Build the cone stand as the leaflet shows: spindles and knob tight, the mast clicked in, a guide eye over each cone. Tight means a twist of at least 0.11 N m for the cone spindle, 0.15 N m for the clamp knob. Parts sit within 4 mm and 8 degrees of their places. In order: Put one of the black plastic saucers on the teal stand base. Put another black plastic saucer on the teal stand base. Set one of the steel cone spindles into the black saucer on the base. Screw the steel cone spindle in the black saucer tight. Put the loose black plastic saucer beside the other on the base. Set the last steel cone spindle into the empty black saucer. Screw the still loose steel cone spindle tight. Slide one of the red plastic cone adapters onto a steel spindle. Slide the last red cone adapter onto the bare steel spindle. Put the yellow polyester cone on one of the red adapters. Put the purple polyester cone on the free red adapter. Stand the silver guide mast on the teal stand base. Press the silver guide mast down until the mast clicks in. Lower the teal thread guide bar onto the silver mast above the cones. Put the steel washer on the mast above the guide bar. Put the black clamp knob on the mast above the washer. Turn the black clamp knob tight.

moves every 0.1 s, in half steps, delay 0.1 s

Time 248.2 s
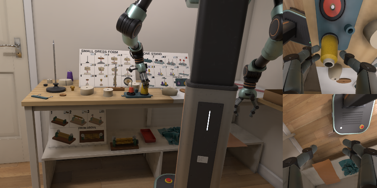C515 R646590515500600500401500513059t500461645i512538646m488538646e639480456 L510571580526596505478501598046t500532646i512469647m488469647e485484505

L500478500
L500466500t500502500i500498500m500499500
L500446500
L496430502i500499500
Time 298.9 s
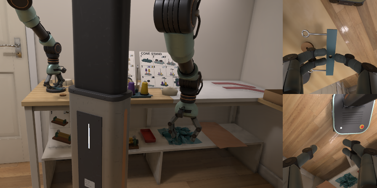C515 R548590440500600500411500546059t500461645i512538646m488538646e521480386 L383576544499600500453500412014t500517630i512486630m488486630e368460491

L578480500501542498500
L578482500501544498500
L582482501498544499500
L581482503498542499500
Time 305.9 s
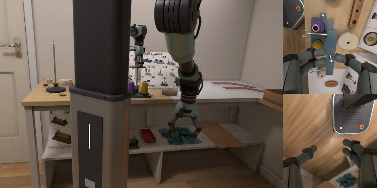C515 R548590440500600500411500546059t500461645i512538646m488538646e521480386 L498546589500600506471494595018t500519630i512485630m488485631e459487516

Lt500505500i500494500m500494500
Lt500502500
hold
hold
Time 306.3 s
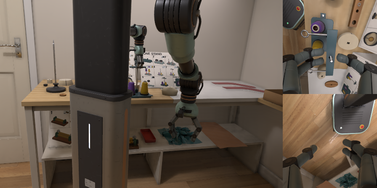C515 R548590440500600500411500546059t500461645i512538646m488538646e521480386 L498547589500600506471494595027t500522630i512479630m488479631e459487516

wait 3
L498494499
L498488499
L499476497
L498466499
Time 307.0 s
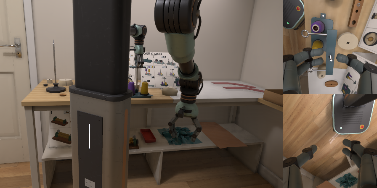C515 R548590440500600500411500546059t500461645i512538646m488538646e521480386 L498545589500600507471494595027t500522630i512479630m488479631e459487516

L487456500496492499500
L475450506494484498500
L456472513494480500500
L443498515494480500500t500498500
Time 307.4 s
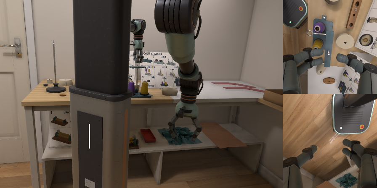C515 R548591440500600500411500546059t500461645i512538646m488538646e521480386 L494536591500600504464496593027t500522630i512479630m488479631e456487519

L448508510494484500500t500496499i500502499m500502499
L464506507496488501500t500498500i500502500m500502500
L484500503t500498499m500502499
Lt500498499i500502500m500502499
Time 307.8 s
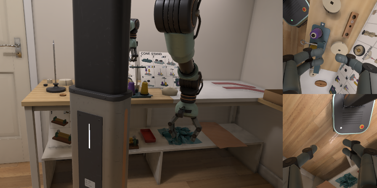C515 R548590440500600500411500546059t500461645i512538646m488538646e521480386 L485538593500600500454500589023t500520629i512480630m488480630e450487522

Lm500502499
Lt500501501i500500501m500500501
L499498497 B501500500
B509498500
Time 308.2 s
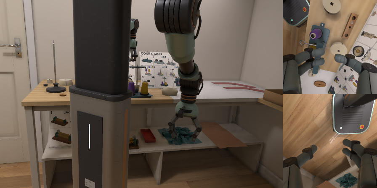C515 R548590440500600500411500546059t500461645i512538646m488538646e521480387 L485537593499600500454500589021t500519629i512481631m488481630e450487522

B524494500
B538490500
B545488500
B545488500
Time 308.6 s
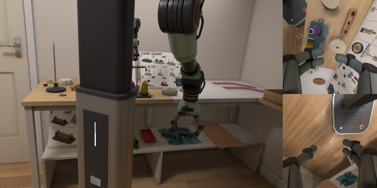C515 R555590448500600500411500546059t500461645i512538646m488538646e531480397 L492537601500600501454499589022t500520630i512481631m488481631e460486533

B538490500
B524493500
hold
hold
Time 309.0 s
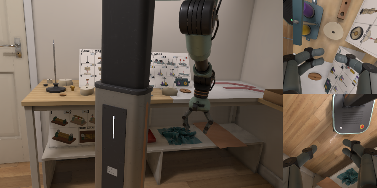C515 R567591461499600499411500546059t500461645i512538646m488538646e539479406 L504538614499600500454500589022t500520630i512481631m488481631e467487541

hold
hold
hold
hold
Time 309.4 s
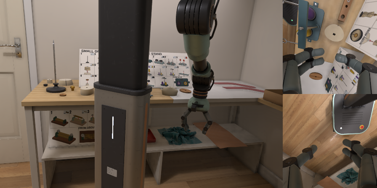C515 R565590458500600500411500546059t500461645i512538646m488538646e538480406 L501537611500600501454499589022t500520630i512481631m488481631e467487541

hold
hold
hold
hold
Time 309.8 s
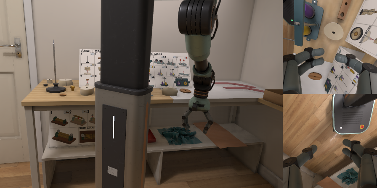C515 R566591459500600500411500546059t500461645i512538646m488538646e538480406 L502537613499600500454500589022t500520630i512481631m488481631e467487541

L490506499
L479518500
L459534497
L441546493
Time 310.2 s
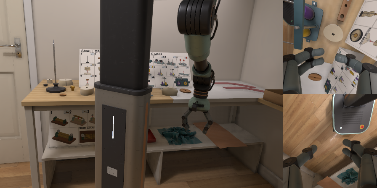C515 R566591459500600500411500546059t500461645i512538646m488538646e538480406 L499540612499600500454499589022t500520630i512481631m488481631e463488540

L426556488
L418562488
L415568489
L413570490
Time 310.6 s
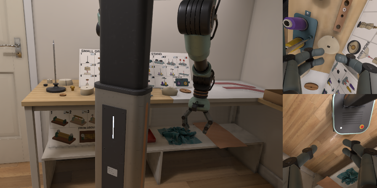C515 R566590459500600500411500546059t500461645i512538646m488538646e538480406 L483553611499600500454500589022t500520630i512481631m488481631e450490537

L413570490
L416568492501500498500
L425558490
L435550492
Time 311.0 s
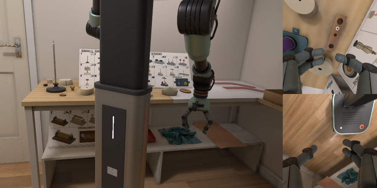C515 R566590459500600500411500546059t500461645i512538646m488538646e538480406 L464569609500600500454500589022t500520630i512481631m488481631e439489536

L454536493
L472522495
L486508498
hold
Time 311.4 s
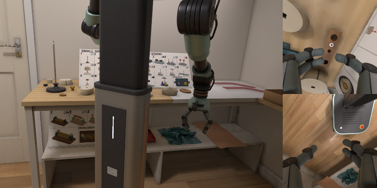C515 R566590459500600500411500546059t500461645i512538646m488538646e538480406 L455576608500600500454500589022t500520630i512481631m488481631e436488536

hold
hold
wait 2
L503498497
hold
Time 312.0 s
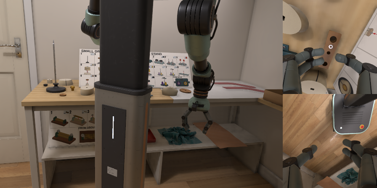C515 R566590459500600500411500546059t500461645i512538646m488538646e538480406 L455576608500600500454500589022t500520630i512481631m488481631e436488536

hold
hold
L500506500
L502516501
L501530503
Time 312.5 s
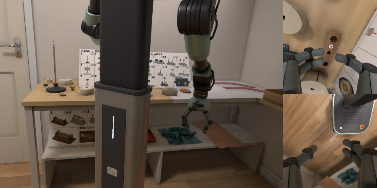C515 R565590459500600500411500546059t500461645i512538646m488538646e538480406 L456577608500600500454500589022t500520630i512481631m488481631e438488537

L501538504
L500536500
L501528498
L500518500
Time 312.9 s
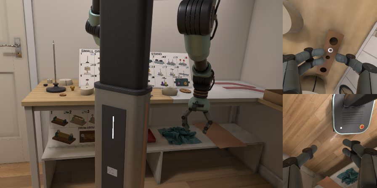C515 R566590459500600500411500546059t500461645i512538646m488538646e538480406 L456585609500600500454500589022t500520630i512481631m488481631e442487541

L499508497
L499502497
L499504497499500502500i500499500
Li500499500
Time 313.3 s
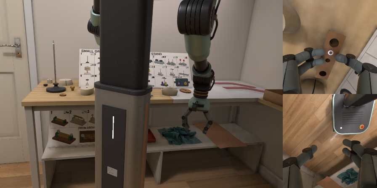C515 R566590459500600500411500546059t500461645i512538646m488538646e538480406 L456587609500600500454500589022t500520630i512481631m488481631e444487542

hold
L499502497
L499500497t500501500
L499498497
hold
